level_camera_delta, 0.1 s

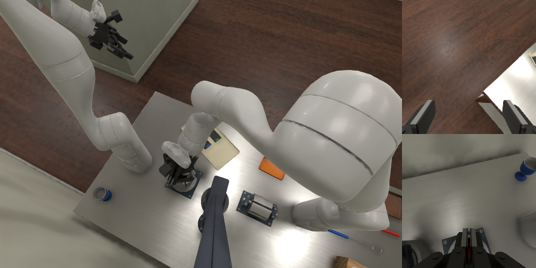R -89 660 150, -38 82 -43, -75 -1 66, 3. L -287 577 635, 53 82 22, 41 -2 -91, 85. Camera 1644, 0 91 42, 100 0 0

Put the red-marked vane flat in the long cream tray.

R511472507503498504497 L500500500
